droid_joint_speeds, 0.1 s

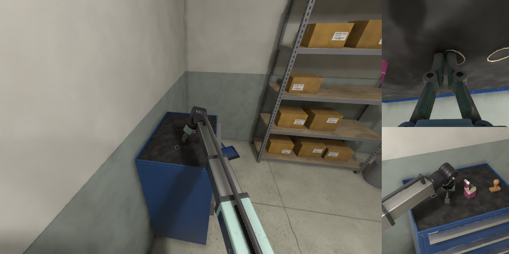R joints -20 100 137 192 19 -84 -50, 810 357 908, 13 40 -91, -94 33 0, 4. Torso joints 483. Base. Camera 43 185 1495, 83 14 -54, 17 -99 0

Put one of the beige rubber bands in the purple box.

[0.00, 0.13, 0.008, 0.007, -0.04, -0.09, -0.02, 0.95, 0.000, 0.000, 0.000, 0.00]
